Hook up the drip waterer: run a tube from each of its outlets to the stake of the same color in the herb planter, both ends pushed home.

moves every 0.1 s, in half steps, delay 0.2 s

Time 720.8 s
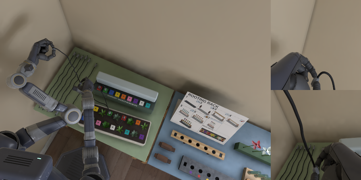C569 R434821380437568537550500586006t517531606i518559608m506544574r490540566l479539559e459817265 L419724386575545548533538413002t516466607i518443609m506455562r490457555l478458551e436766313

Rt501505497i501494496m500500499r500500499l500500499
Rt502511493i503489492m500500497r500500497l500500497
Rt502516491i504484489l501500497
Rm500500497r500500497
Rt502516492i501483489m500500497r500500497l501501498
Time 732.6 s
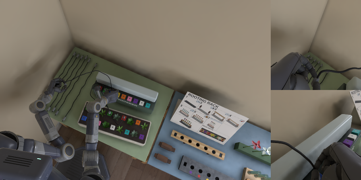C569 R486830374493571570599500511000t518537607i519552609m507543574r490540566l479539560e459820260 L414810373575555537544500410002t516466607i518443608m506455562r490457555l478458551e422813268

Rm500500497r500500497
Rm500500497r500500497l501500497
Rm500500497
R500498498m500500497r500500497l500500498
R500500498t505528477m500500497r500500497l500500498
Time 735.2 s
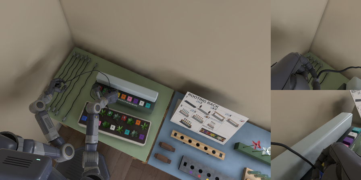C569 R486833373493571571599499511000t518540605i520551607m507545563r490543556l478541551e459820259 L414810373575555537544500410002t516466607i518443608m506455562r490457555l478458551e422813268

R502502496t500504497i500500497m499499507r500499503l500499503 Lt502488494
R503498494t499491501i498513501m499498508r500498508l501498507
R503496484t500487502i498516501m500499506r500499505 L504494494500506500500
R504494472t499486503i498515501 L509490491502512500500
R501486462t499493501i499506501m500500502r500500502l500500502 L513488487502516498500
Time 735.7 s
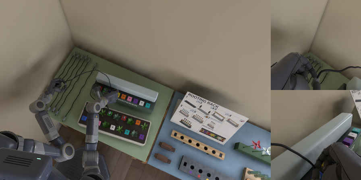C569 R486832373493572569599499511000t518536605i519557607m506543570r490541561l478540556e459820259 L415810373575555536543500410002t516466607i518443608m506455562r490457555l478458551e422813268

R502478456t500499499i500501500m500501503l500500502 L517488483502520498500
R504466450t500502499i500498500r500500502 L520486480502526498500
R507454444r500500502 L520486474502530500500
R505444436 L521488468502532500500
R508436432 L521490462502534502500
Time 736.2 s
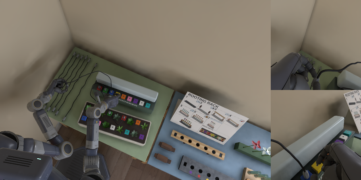C569 R487827363493572570599499510013t517527606i517567608m507544573r490541565l478539559e461823252 L419807369581554524528501404002t516466607i518443608m506455562r490457555l478458551e419816272

R516430433502492500500 L518494455502536502500t502487493i502513492
R525426440502484502500 L516498453502538502500
R535426445504478502500 L512502449500538504500t503484492i502515490
R540424449504472502500e505496516 L509504445500536504500t503487494i498512492
R547430448504470502500e506492529 L505506442500536504500e467516507
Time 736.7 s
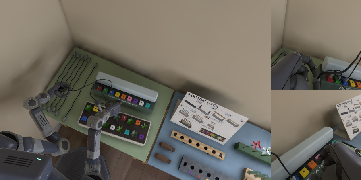C569 R491810346489571570599500516012t517528606i517566608m507544574r490541566l478539560e463825246 L424805358583555498496503400002t516466607i523444608m506455562r490457555l478458551e413819277

R549440446504468502500 L501508442497536506500t504484491i502514490e448524502
R549456444506466503500 L497514440497536506500t503482490i503516489e438526495
R547470446506464503500 L499520440498534504500t502486493i502513492e433526482
R543488447506466503500 L510540449498522504500t501487494i503511493e406530450
R540500451504470502500 L523556464498510502500e370526427
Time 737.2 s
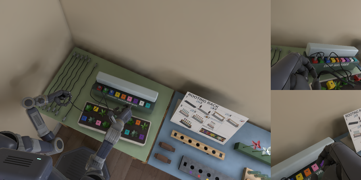C569 R502793332467567566590501543012t517528606i517566608m507544574r490541566l478539560e467823253 L425807342575559470462501407002t518467608i518443609m506455562r490457555l478458551e402824277

R536508457504472500500 L526558474500504500500t501488494
R529514464504476500500 L523552484t503486493i494512492
R525516470504480502500 L519542490t505485491i495513490
R522514476502484502500 L515532491t506483490i496516488
R513508485 L508518495
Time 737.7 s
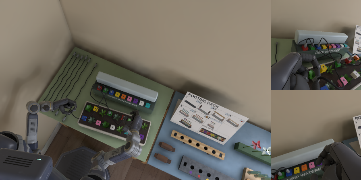C569 R513793318448564557574500568012t517528606i517566608m507544574r490541566l478539560e476822257 L431822331569560461452499413000t515465607i525444609m506455562r490457555l478458551e365827262

R503502494500498500500 Lt504486493i502513492m500499499
Lt502487493i502511493m500499500
hold
Lt501487493
hold
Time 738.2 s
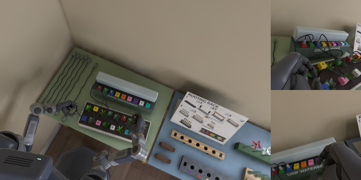C569 R515795316445563554570500572012t517528606i517566608m507544574r490541566l478539560e477822258 L432825331570560461452499412003t519467608i518444609m506455562r490457555l478458551e361826260

hold
hold
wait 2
L500500496
L511504491
L521510486500500502500
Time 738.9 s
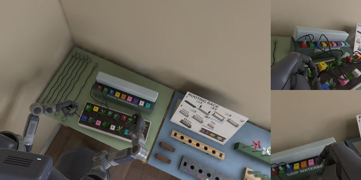C569 R515795316445563554570500572012t517528606i517566608m507544574r490541566l478539560e477822258 L432825331570560461452499412002t518466607i521444609m506454562r490457555l478458551e361826260

L530514482
L534516481498498502500
L530520480
L525522484500500502500
L519518488
